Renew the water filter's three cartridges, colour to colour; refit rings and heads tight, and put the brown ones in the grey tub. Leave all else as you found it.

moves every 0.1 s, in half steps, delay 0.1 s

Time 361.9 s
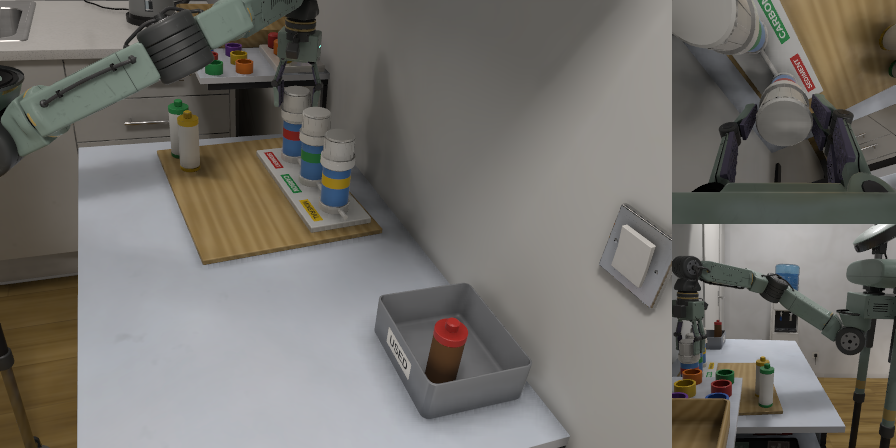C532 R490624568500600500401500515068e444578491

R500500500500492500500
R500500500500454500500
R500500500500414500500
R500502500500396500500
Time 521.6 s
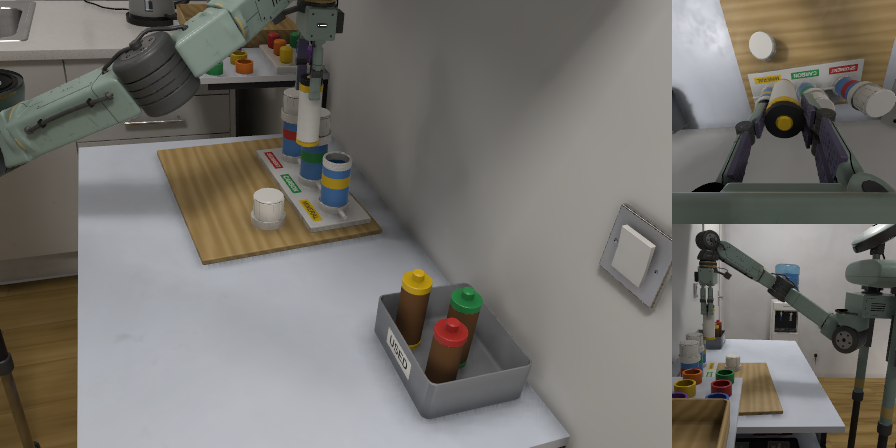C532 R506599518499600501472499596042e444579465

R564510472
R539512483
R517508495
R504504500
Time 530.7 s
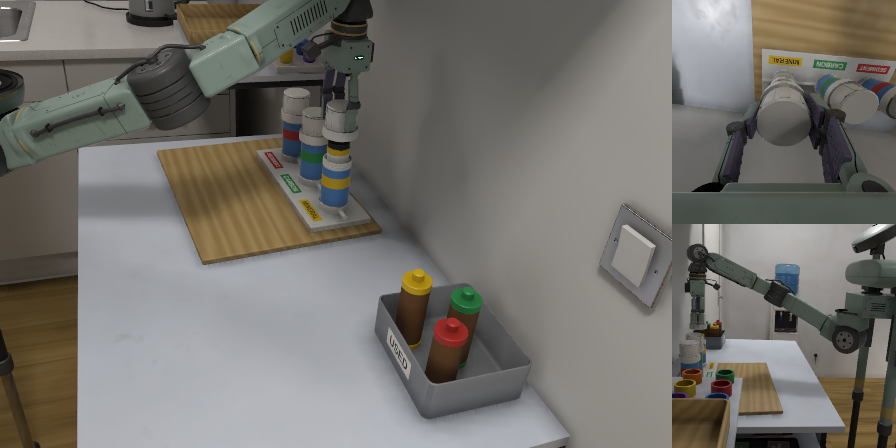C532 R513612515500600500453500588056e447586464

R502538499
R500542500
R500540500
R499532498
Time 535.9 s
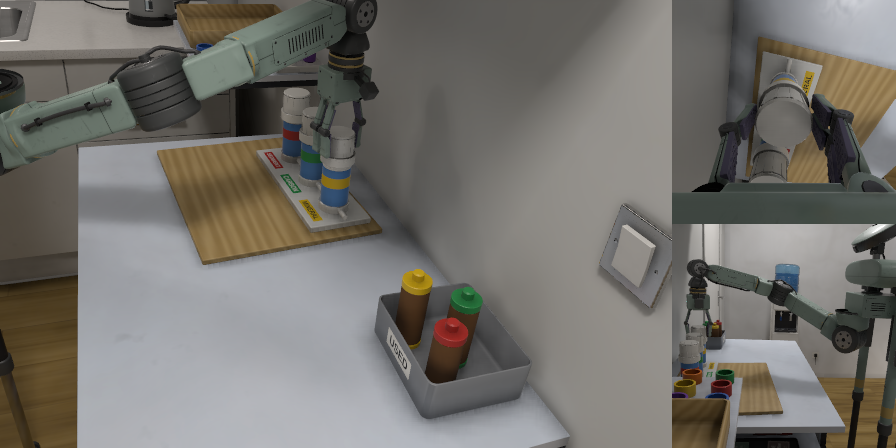C532 R513624515500600500431500427068e445585459

R500500500498392501500
R500500500498390501500
R501500502500392500500
R498500501500394500500
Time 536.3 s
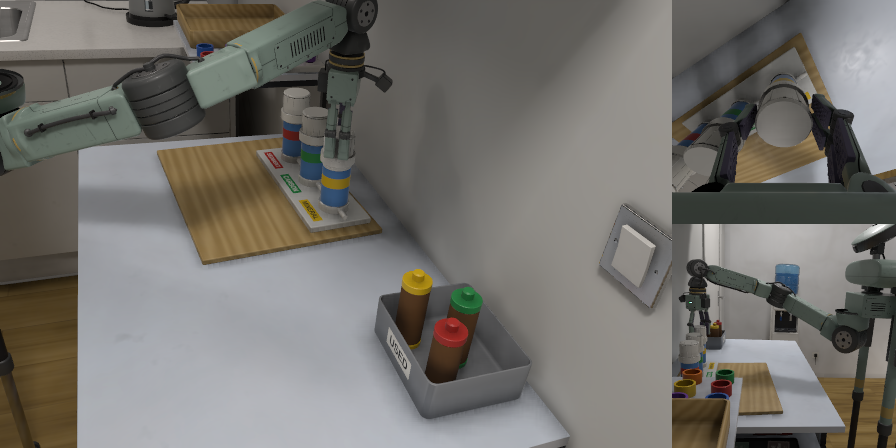C532 R513624515500600500506500400068e447588459

R500500500500392500500
R500500500500392500500
R500500500500392500500
R500500500500392500500
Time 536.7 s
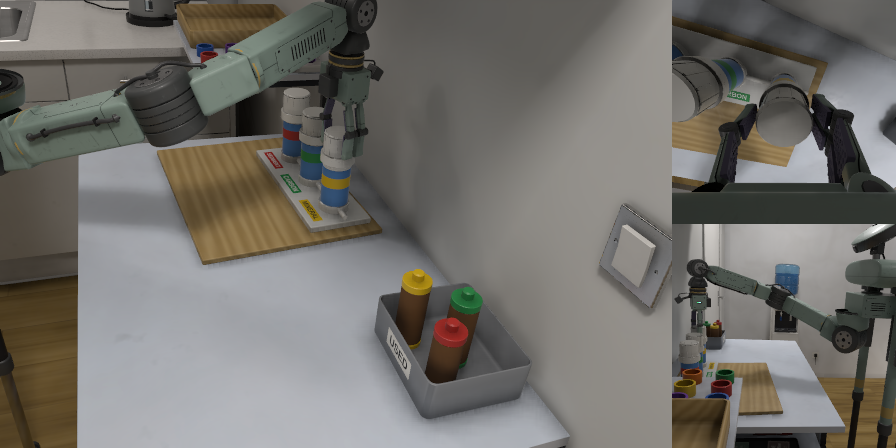C532 R513624515500600500576499435068e448590459

R500500500501390502500
R500500500500392500500
R500500500500392500500
R500498500498394501500
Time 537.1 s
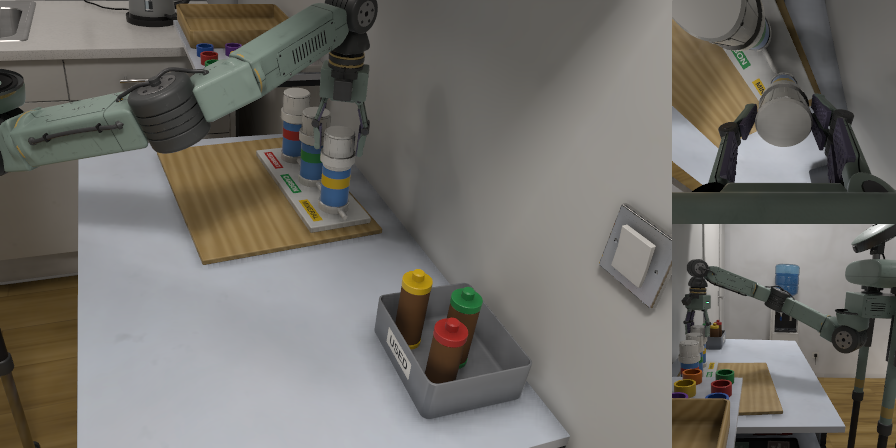C532 R513624515500600500599500511068e448592459

R500500500498392501500
R500500500500400500500e497494499
R500500500500438500500
hold
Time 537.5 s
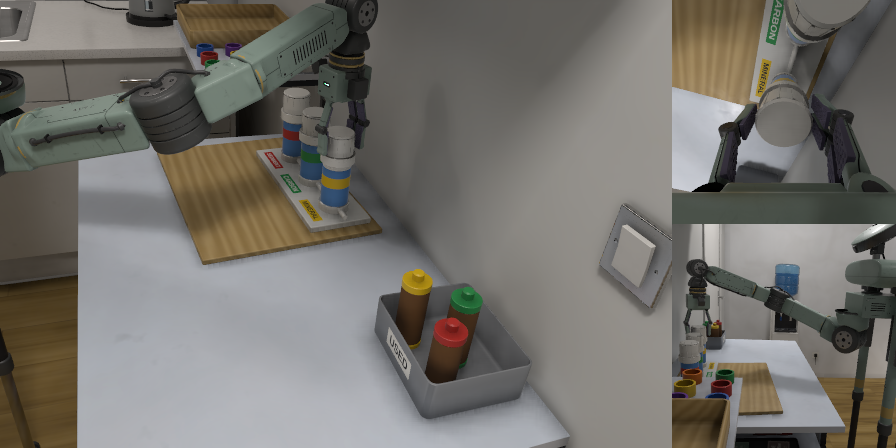C532 R513624515500600500571500571068e448592459

hold
hold
R500500500500500500480
hold
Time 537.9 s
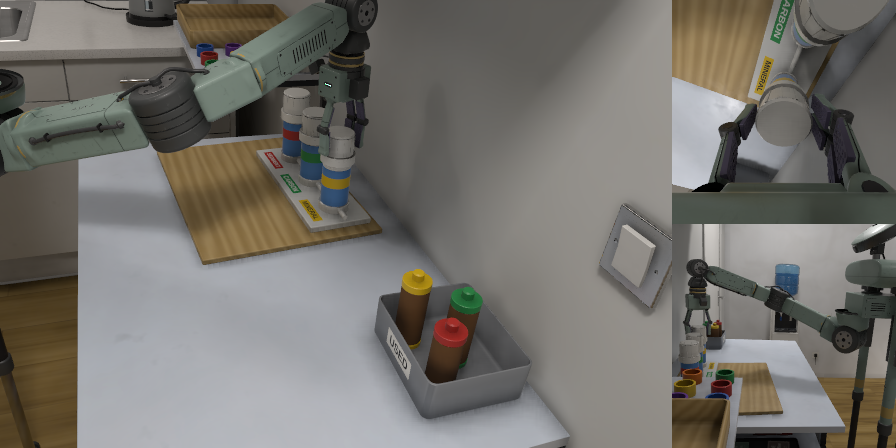C532 R513624515500600499570500572066e448592459

hold
hold
hold
hold
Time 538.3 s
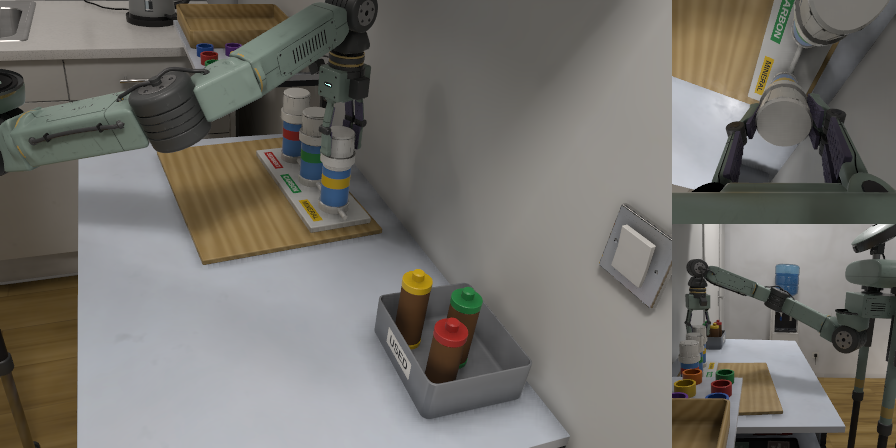C532 R513624515500600499570501572056e448592459

R500500500500524500500
R500500500502568499500
R500500500502598499500
R500500500500606500500
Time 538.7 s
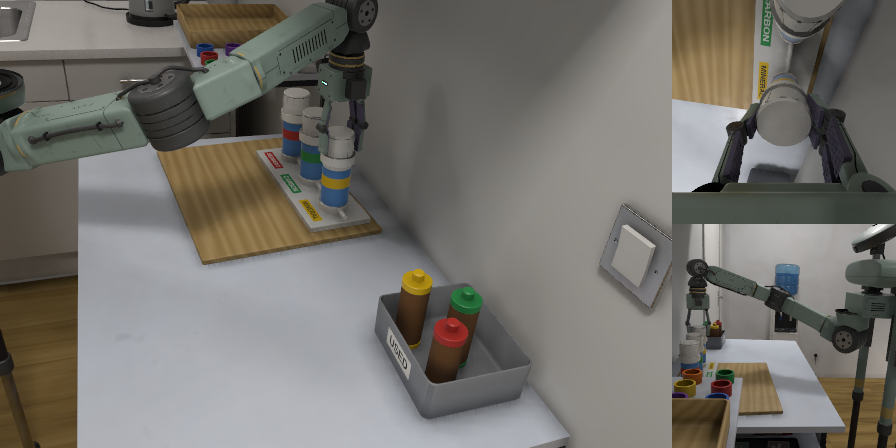C532 R513624515500600500597501526056e448591459

R500500500499606498500
R500500500499608498500
R500500500499610498500
R500500500499608498500
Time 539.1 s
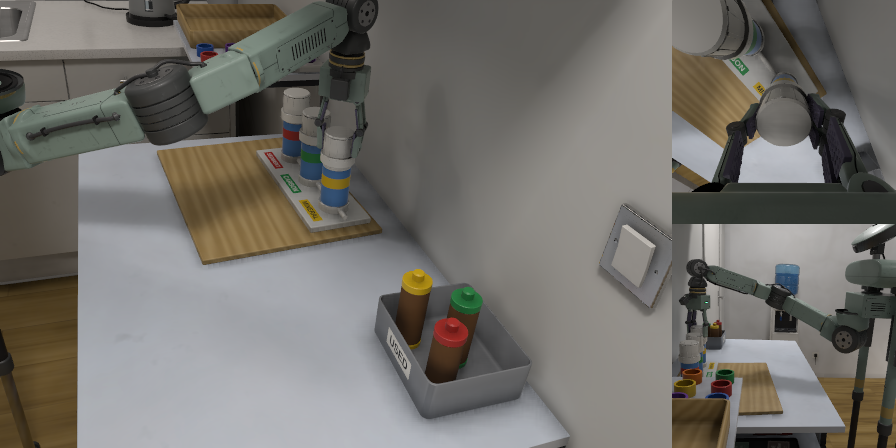C532 R513624515500600500590500457056e447588459

R500500500499608498500
R500500500499608498500
R500500500499608498500
R500500500499606498500
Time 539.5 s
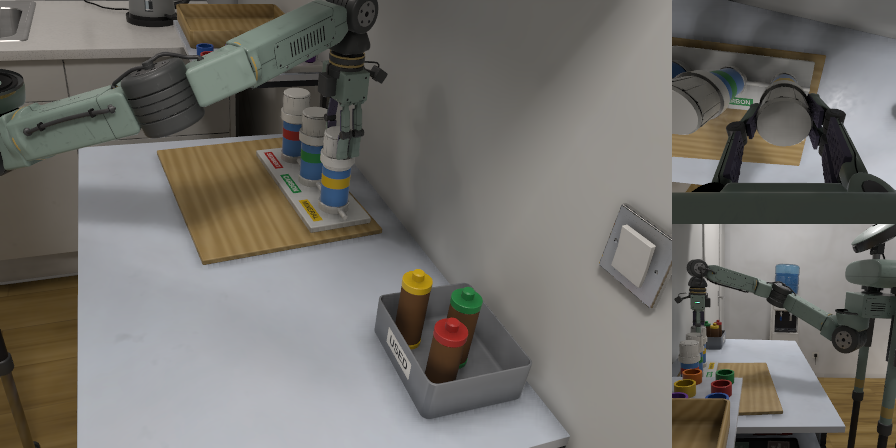C532 R513624515500600500532500405056e446586459

R500500500500608500500
R500500500498608501500
R500500500498608501500
R500500500498608501500
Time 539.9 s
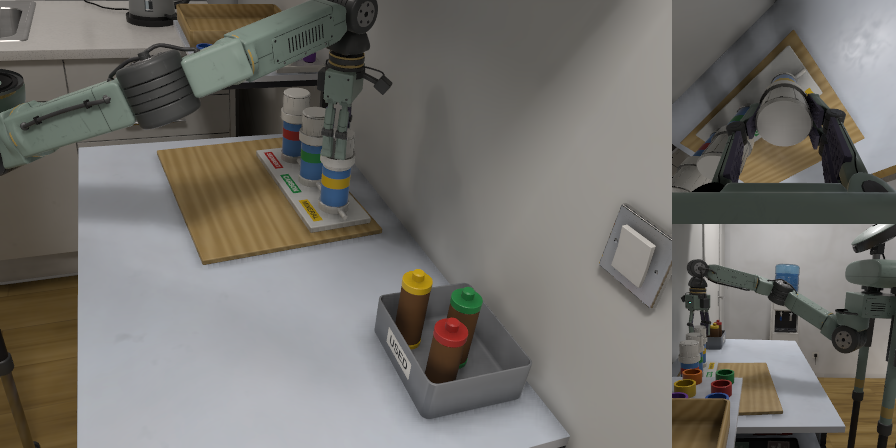C532 R513624515500600500443500418056e444582459

R500500500498606501500
R500500500498606501500e499500503
R500500500500606500500
R500500500500610500500
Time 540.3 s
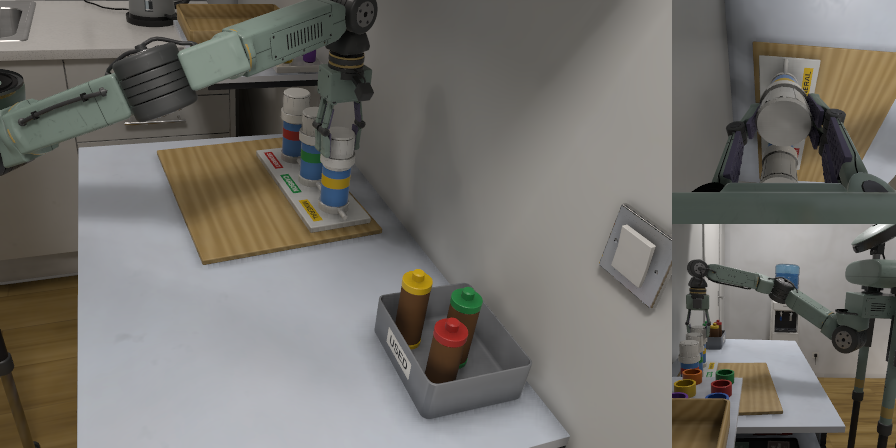C532 R513624515500600500401500483056e444581460

R500500500500610500500
R500500500500608500500
R500500500500584500500
R500500500500542500500
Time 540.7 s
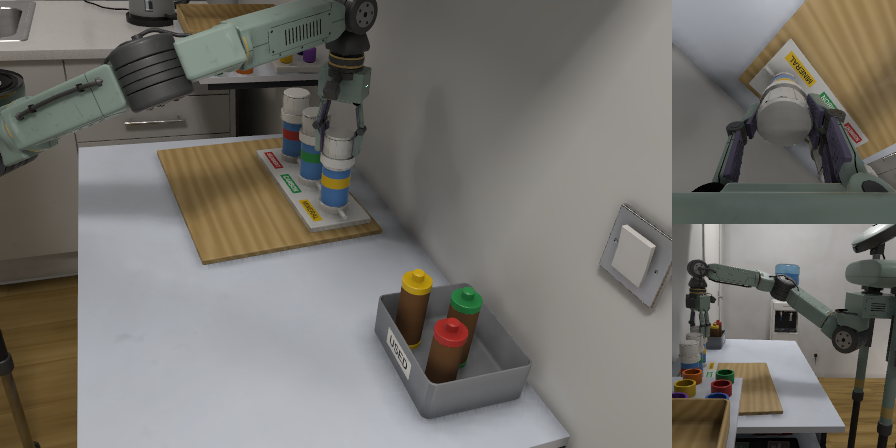C532 R513624515500600500413500549056e442577461

hold
hold
R500500500500500500512
hold
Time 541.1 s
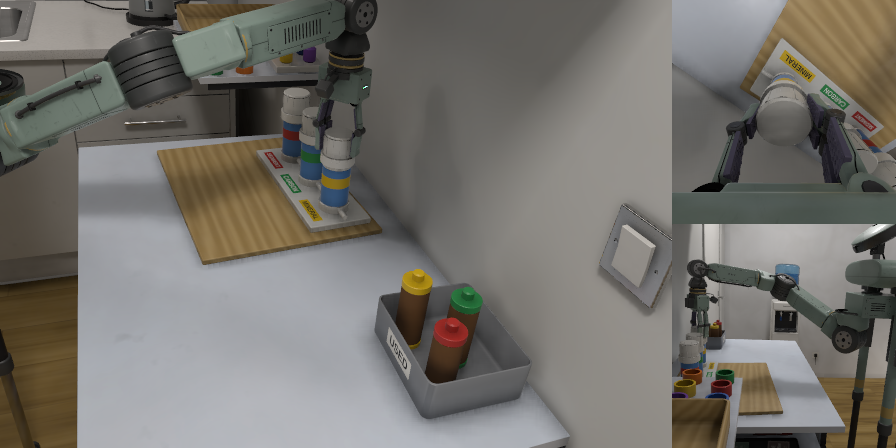C532 R513624515500600500414500550060e442577461

hold
hold
R500500500500492500500
R500500500500454500500
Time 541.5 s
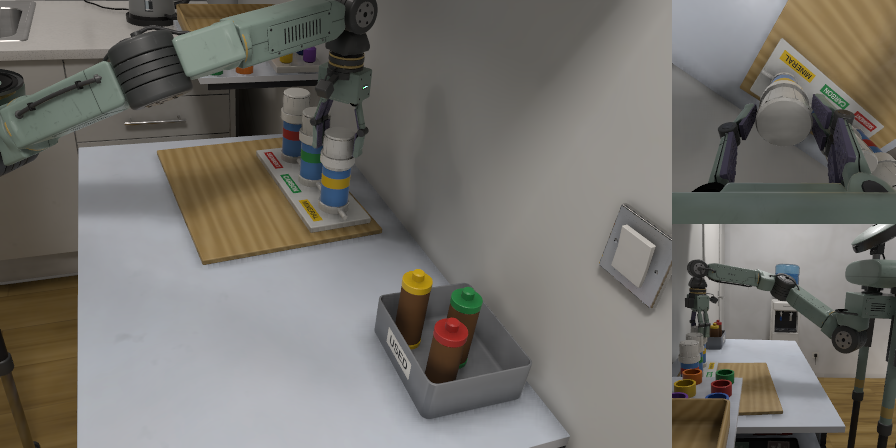C532 R513624515500600500412500548068e442577461

R500500500500414500500
R500500500500394500500
R500500500500394500500
R500500500500392500500
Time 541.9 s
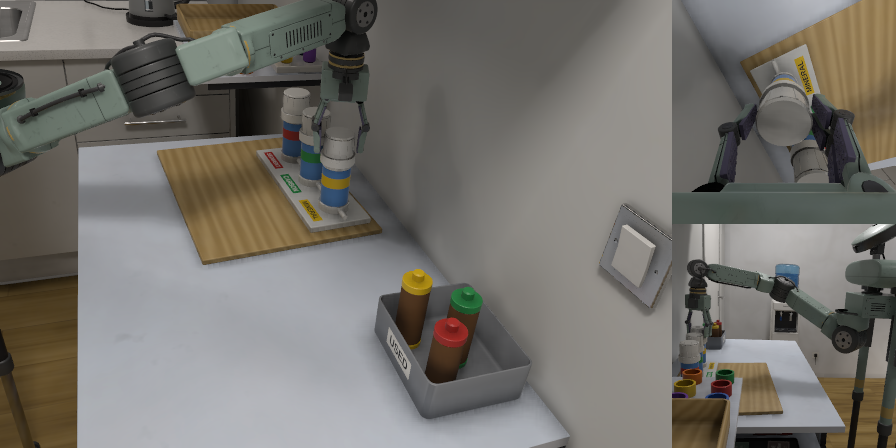C532 R513624515500600500402500480068e444581460

R500500500498392501500
R500502500498390501500
R500500500500392500500
R500500500500392500500
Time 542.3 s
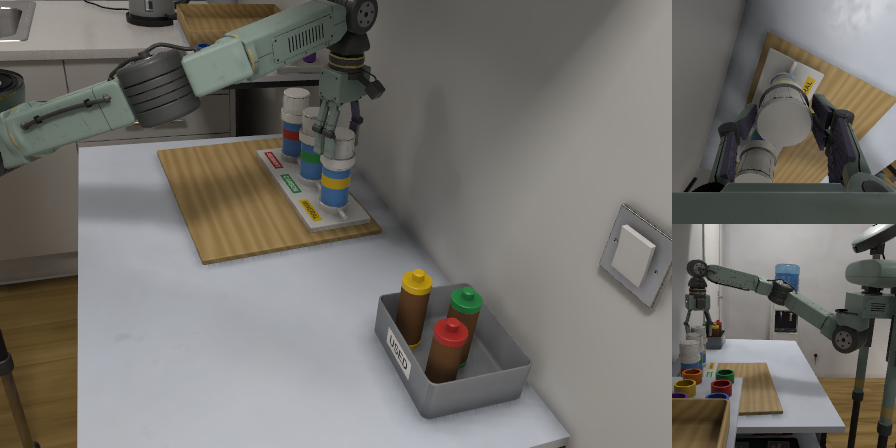C532 R513624515500600500456500410068e445584459

R500500500500392500500
R498500501500392500500
R498502501500394500500
R500500500500390500500
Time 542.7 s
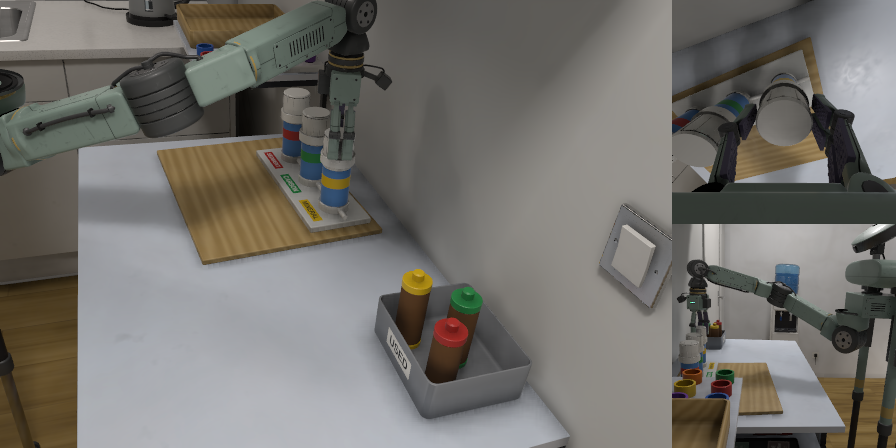C532 R513624515500600500535500406068e446587459

R502500499500390500500
R500500500500392500500
R500500500498394501500
R500500500498394501500
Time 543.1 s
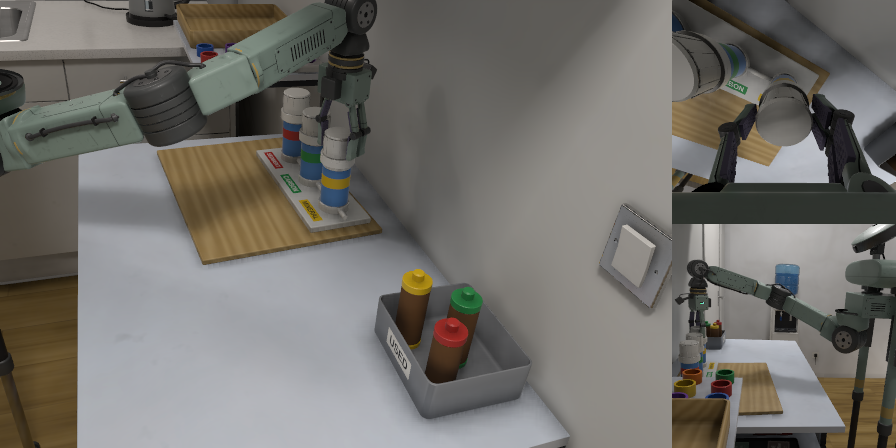C532 R513624515500600500588500452068e447590459

R500500500500390500500
R500500500501394502500
R500500500500394500500
R501500502500392500500
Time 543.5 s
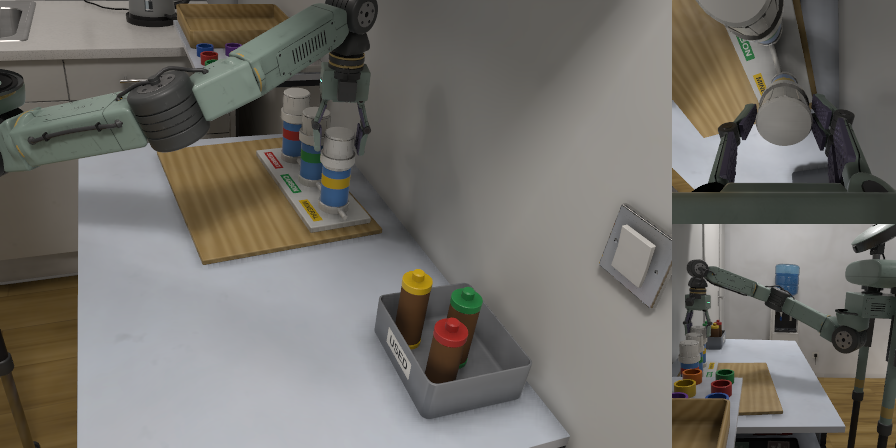C532 R513624515500600500595500531068e448592459

R500500500500400500500
R500500500500436500500
hold
R500500500500496500500
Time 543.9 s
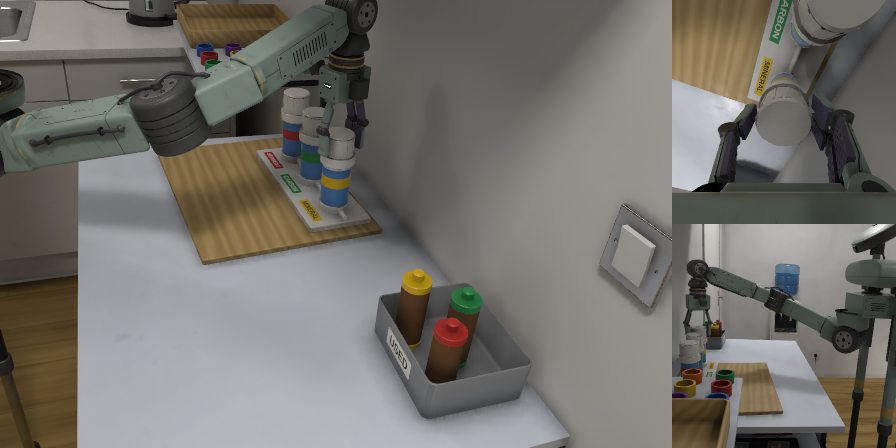C532 R513624515500600500570500572068e449593459

hold
hold
R500500500500502500480
hold
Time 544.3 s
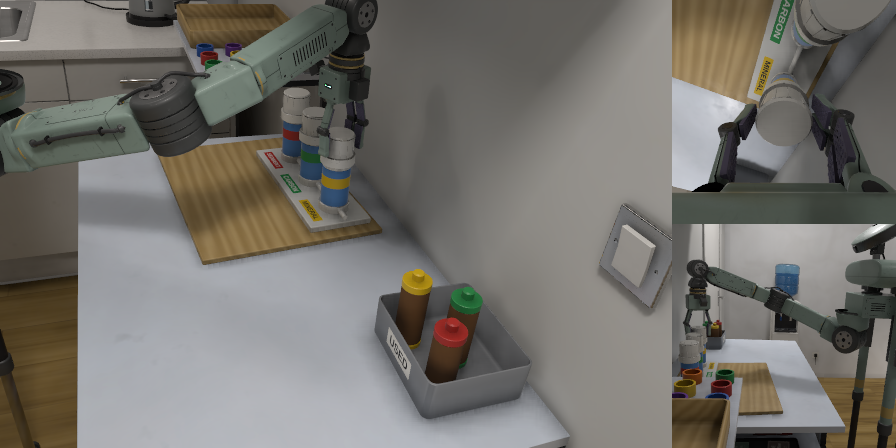C532 R513624515500600500570500572068e449593459

hold
hold
hold
hold
hold
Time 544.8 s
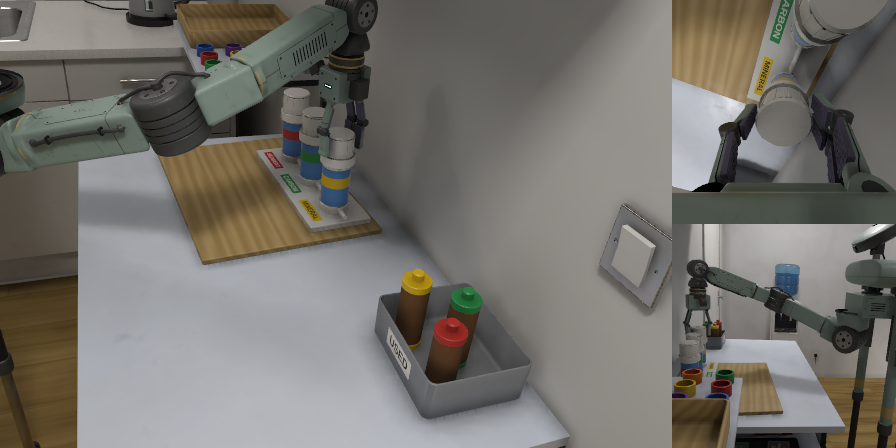C532 R513624515500600500570500571058e449593459

hold
hold
hold
R500500500500506500500
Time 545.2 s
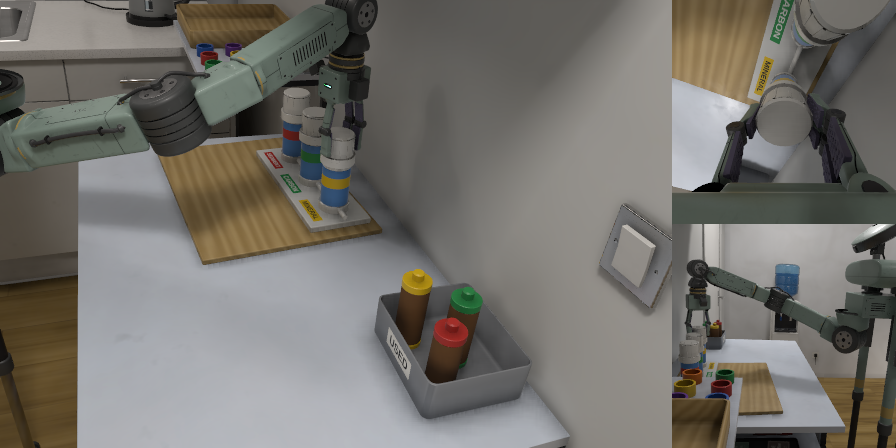C532 R513624515500600500570500572056e449593459

R500500500500544500500
R500500500500586500500
R500500500500604500500
R500500500500606500500
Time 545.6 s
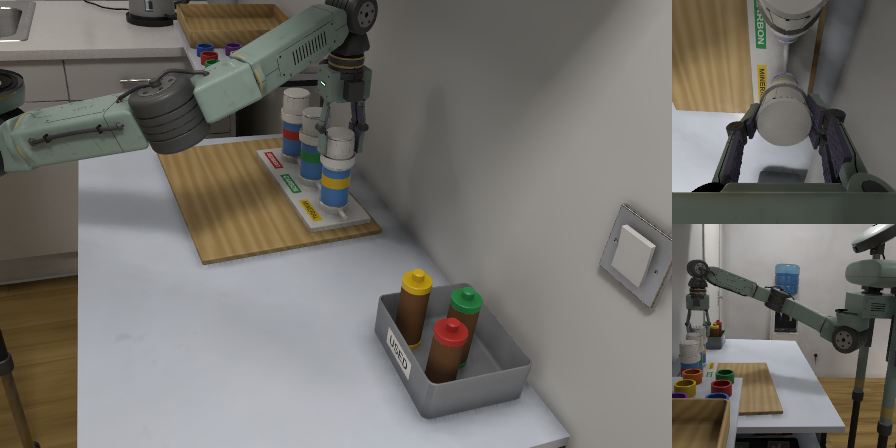C532 R513624515500600500599500516056e448592459

R500500500500606500500
R500500500500608500500
R500500500500610500500
R500500500500608500500
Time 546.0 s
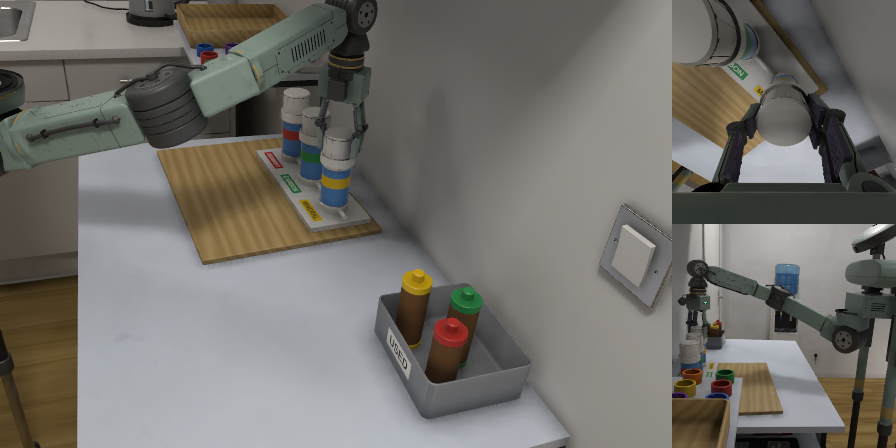C532 R513624515500600500585500448056e447589459

R500500500500606500500
R500500500500608500500
R500500500500610500500e498494501
R500500500500610500500
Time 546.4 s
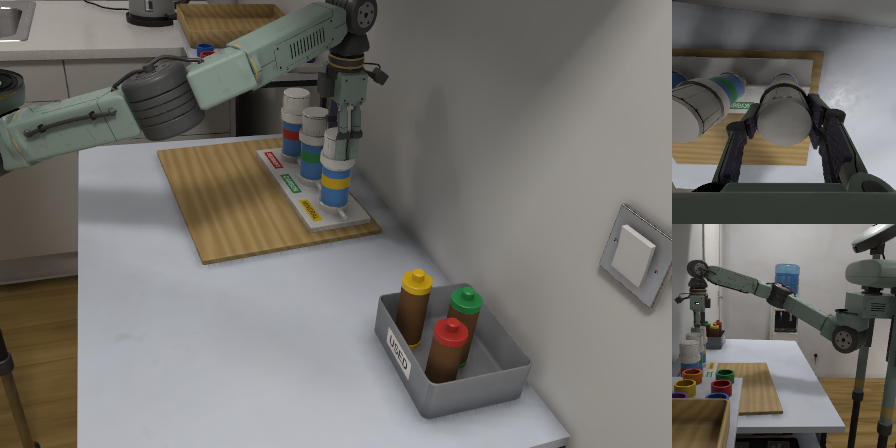C532 R513625515500600500522500402056e446587459

R500500500500608500500
R500500500500606500500
R500502500500608500500
R500502500500608500500
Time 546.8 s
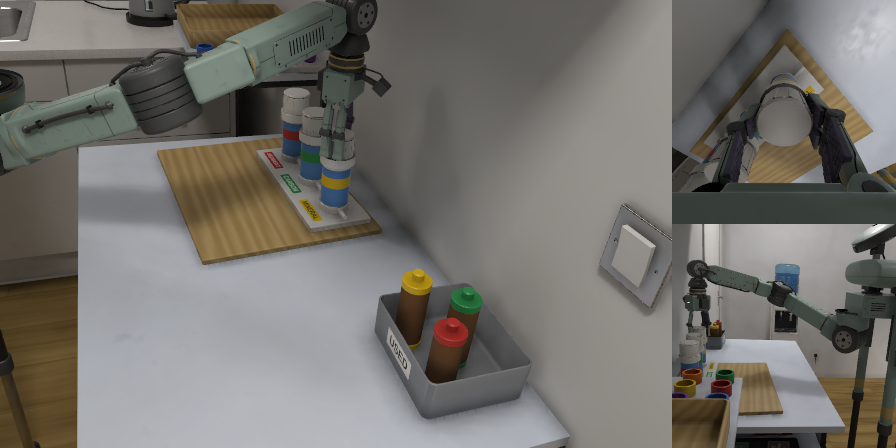C532 R513625515500600500444500417056e445584459

R500500500500608500500
R500500500500608500500
R500500500500610500500
R498500501500608500500
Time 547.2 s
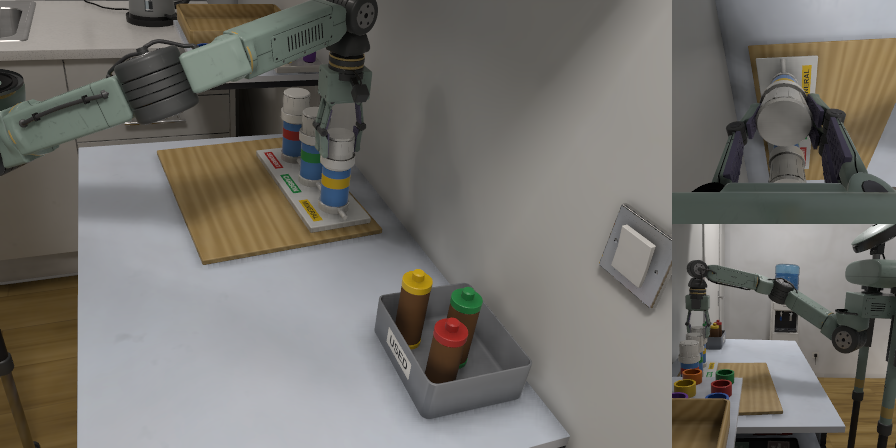C532 R513625515500600500401500483056e444581460

R498500501500608500500
R498500501500600500500
R498500501500562500500
R498500501500522500500
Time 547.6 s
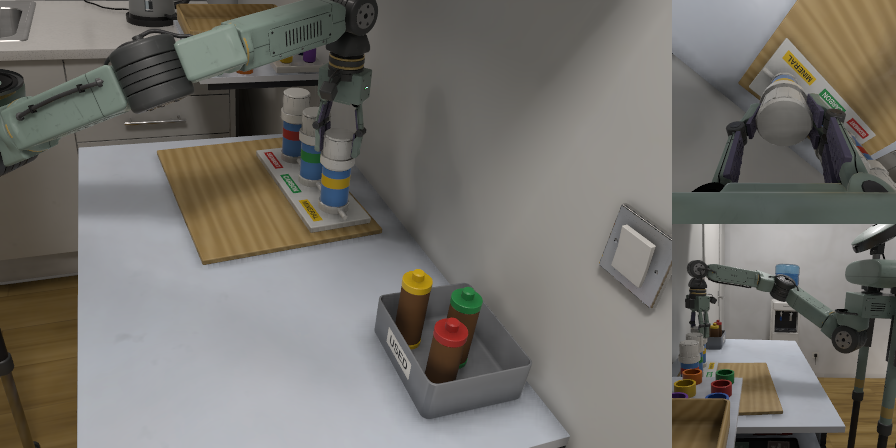C532 R513625515500600500412500548056e442578461

hold
hold
R498500501500500500512
hold
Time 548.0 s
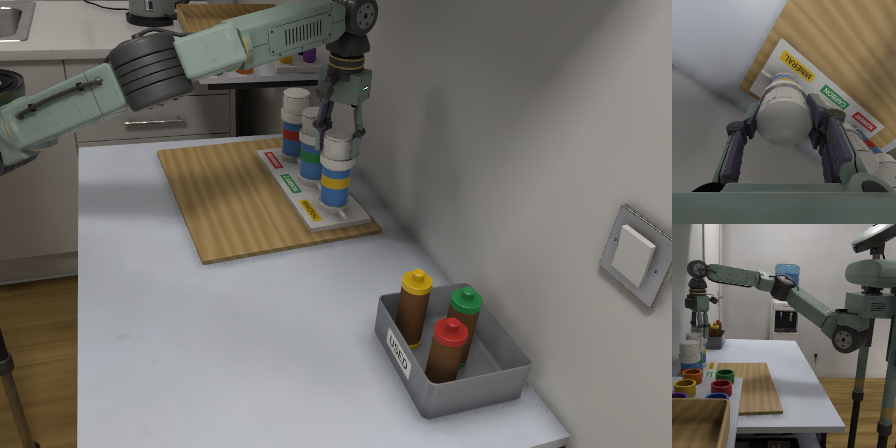C532 R513625515500600500414500551061e442578461

R500500500
hold
R502500499500492500500
R500500500500454500500
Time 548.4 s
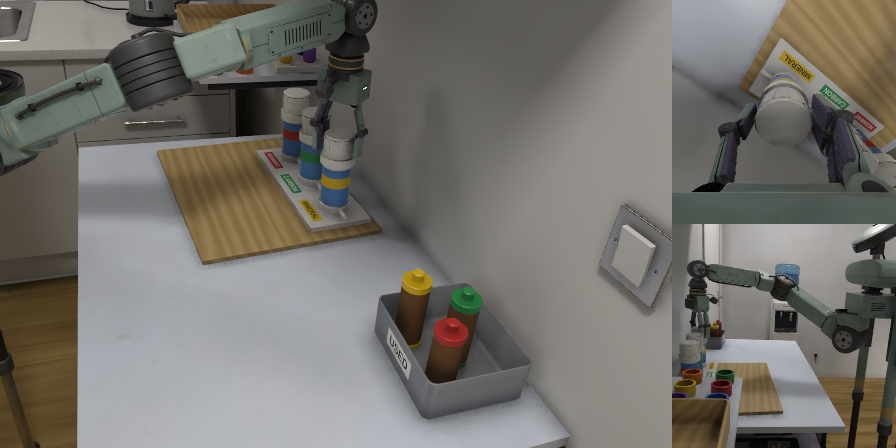C532 R513625515500600500411500545068e442578461

R500500500500414500500
R500500500500396500500
R500500500500392500500
R500500500500394500500
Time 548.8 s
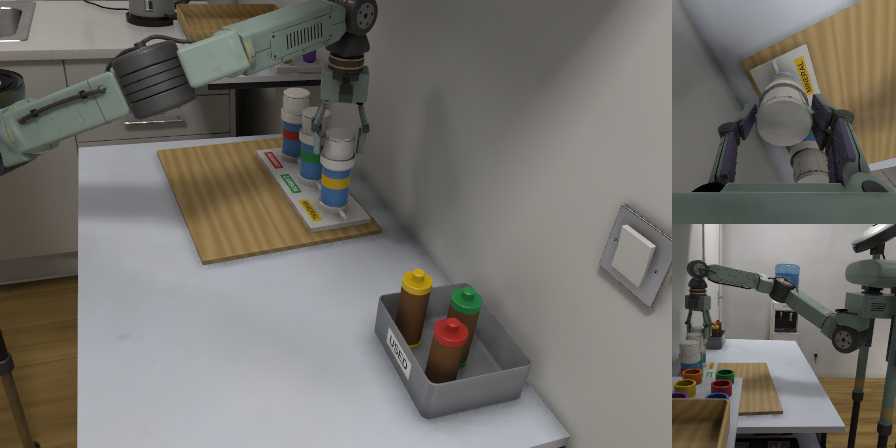C532 R513625515500600500402500479068e444581460

R500502500500392500500
R500500500500390500500
R500500500500394500500
R500500500500394500500
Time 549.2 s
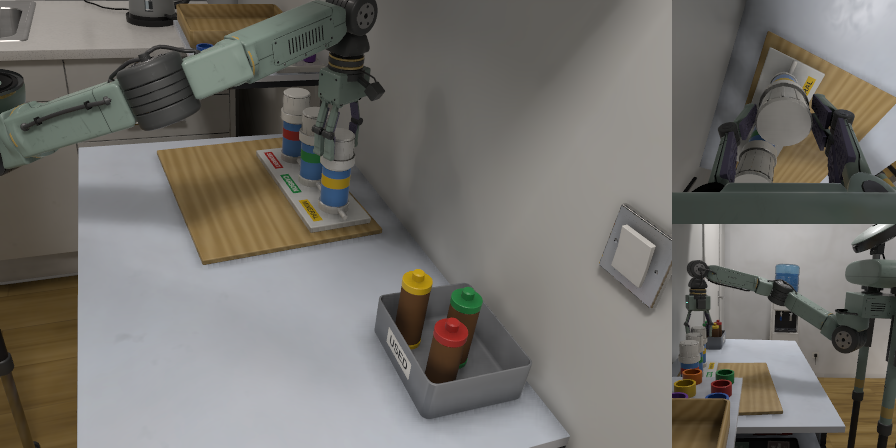C532 R513625515500600500448500414068e445585459

R500500500500394500500
R500500500500394500500
R500500500500394500500
R500500500500392500500
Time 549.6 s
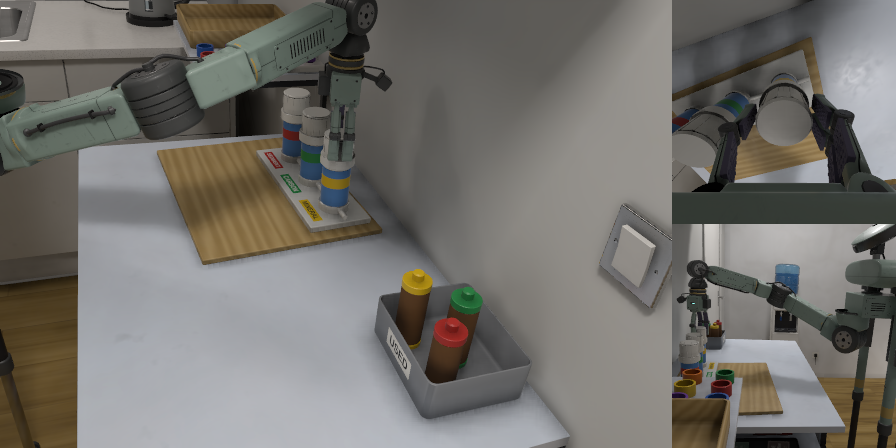C532 R513625515500600500535500406068e447588459

R500502500500390500500
R500502500500390500500
R500500500500392500500
R500500500500394500500
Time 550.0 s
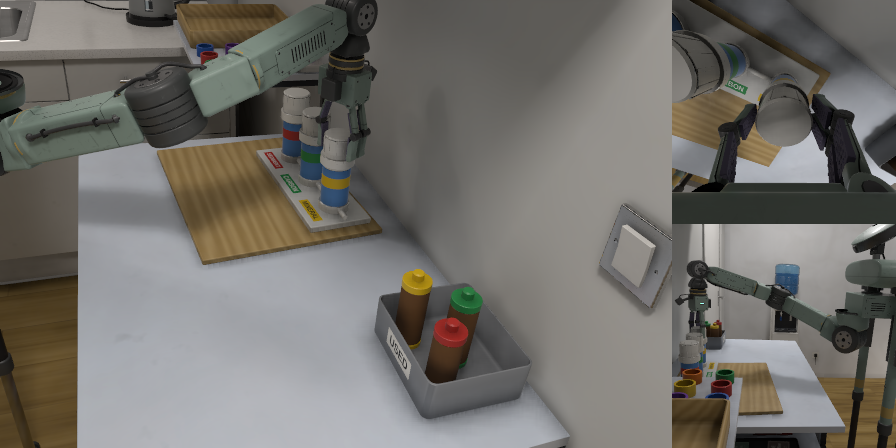C532 R513625515500600500592500461068e448590458

R500500500500392500500
R500500500500390500500
R500500500500394500500
R501500502500394500500
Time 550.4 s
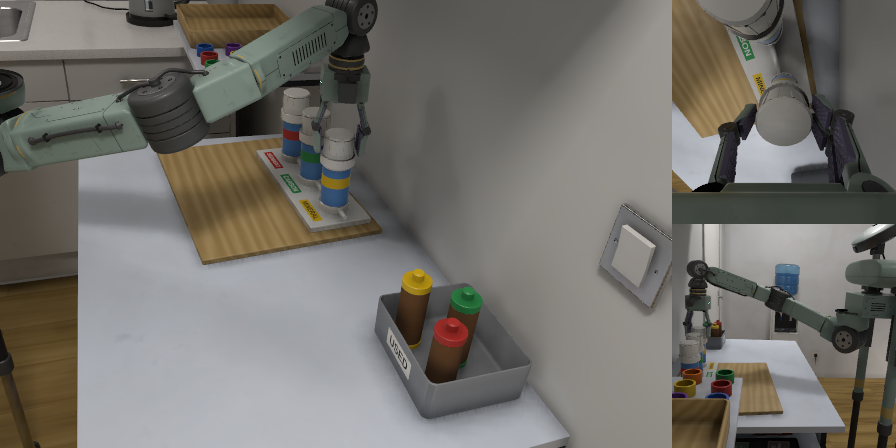C532 R513625515500600500595500531068e448592459

R500500500500400500500
R500500500500436500500
R500500500500478500500
hold
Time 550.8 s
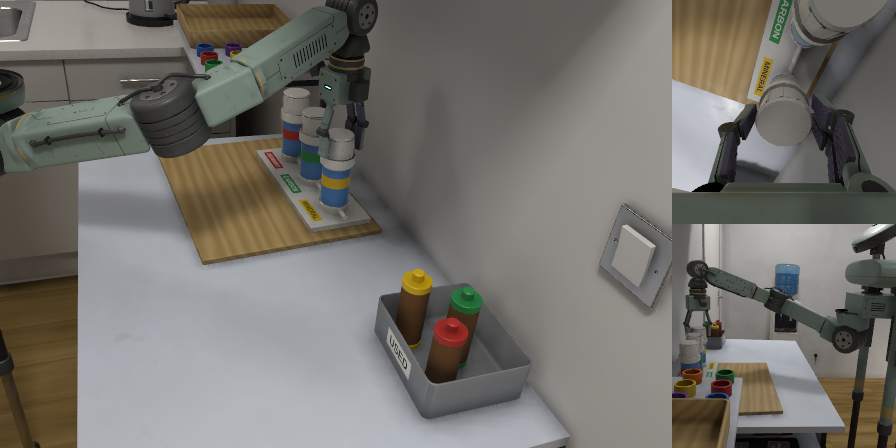C532 R513625515500600500569500572068e449593459

hold
R500500500500500500480
hold
hold
hold
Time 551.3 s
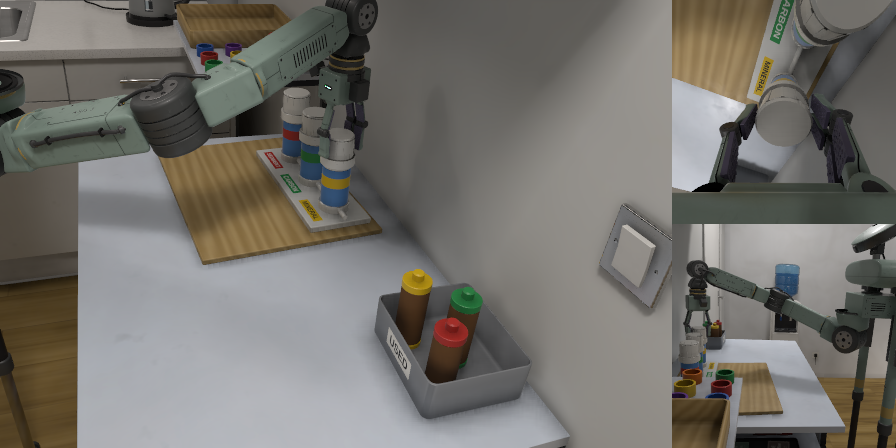C532 R513625515500600500569500572060e449593459

hold
hold
R500500500500508500500
R500500500500546500500
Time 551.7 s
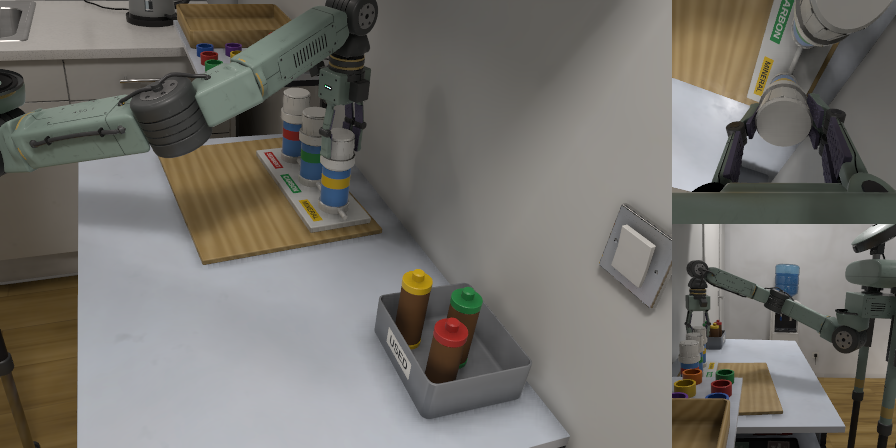C532 R513625515500600500571500570056e449593459

R500500500500586500500
R500500500500604500500
R500500500500604500500
R500500500500606500500
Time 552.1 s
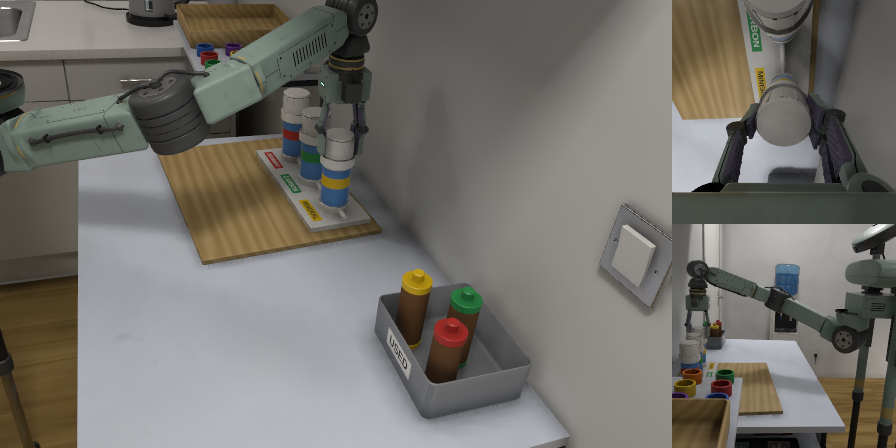C532 R513625515500600500600500506056e448592458

R500500500498606501500
R498500501498606501500
R498500501500606500500
R498500501500606500500
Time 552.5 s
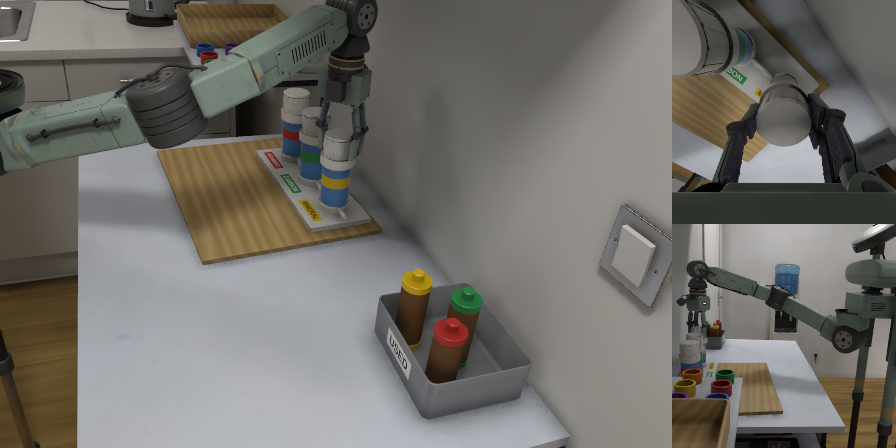C532 R513625515500600500581500441056e447589458

R498500501500608500500
R498500501500606500500
R498500501500606500500e497494499
R498500501500608500500
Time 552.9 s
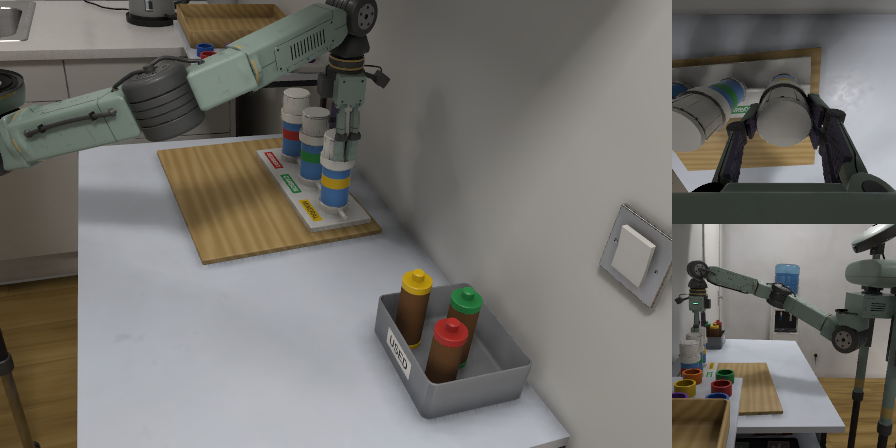C532 R513625515500600500513500401056e446587458

R498500501500608500500
R498500501500606500500
R498500501500606500500
R498500501500606500500
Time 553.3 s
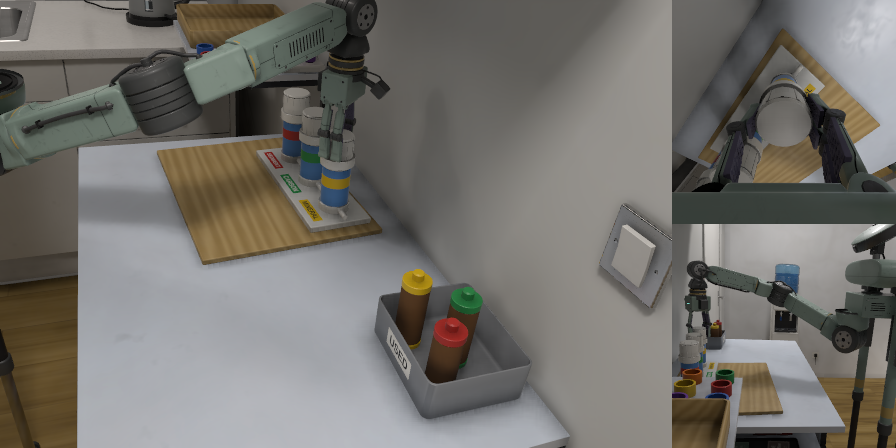C532 R513625515500600500429500429056e445584459

R498500501500606500500
R500500500500606500500
R500500500500606500500
R500500500500608500500
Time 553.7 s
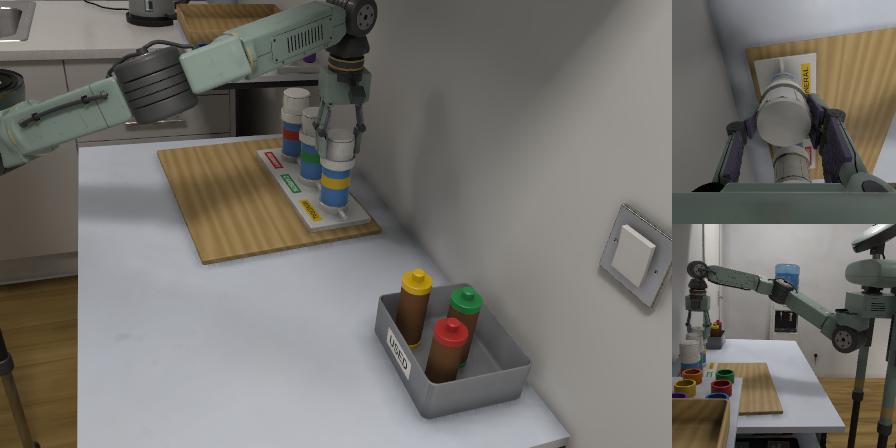C532 R513625515500600500400500491056e444581460

R500500500500600500500
R500500500500566500500
R497500499498532501500
hold
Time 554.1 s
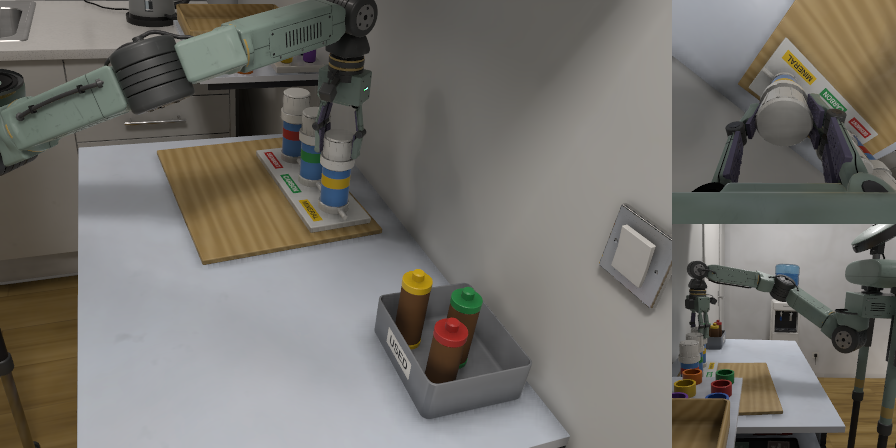C532 R513625515500600500412500547057e443578460

R498500501500504500500
hold
hold
R499500503500502500534
hold
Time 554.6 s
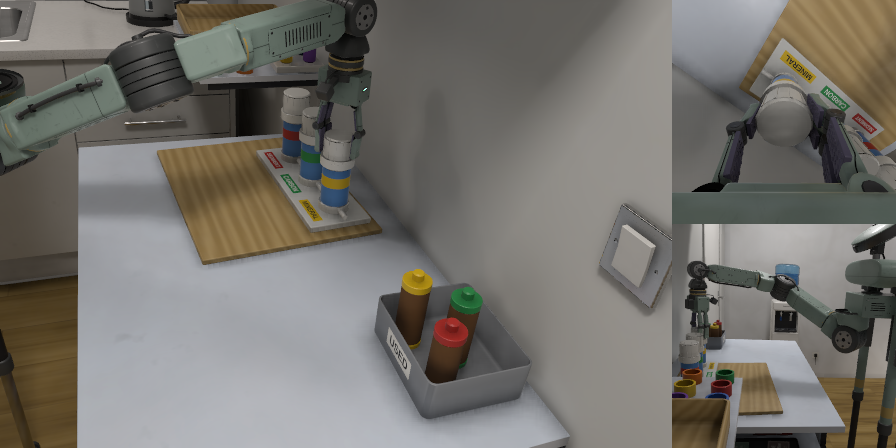C532 R513625515500600500413500549057e443578460

hold
hold
hold
hold
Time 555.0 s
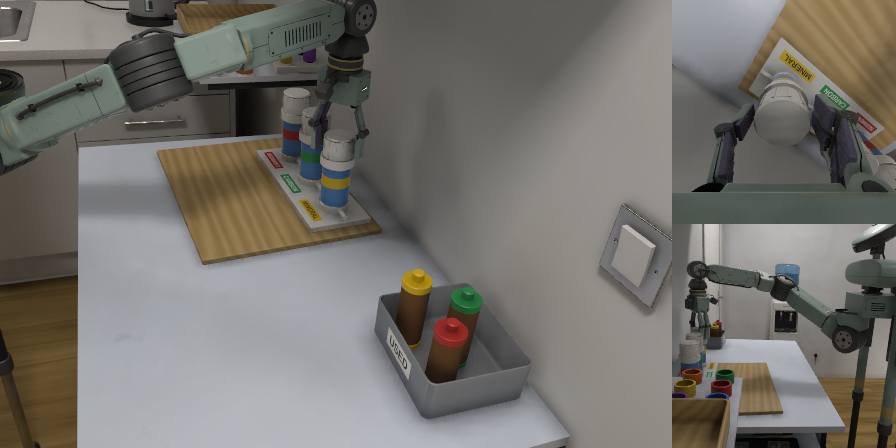C532 R513626515500600500413500550082e443578460

hold
hold
R500488500
R500466500
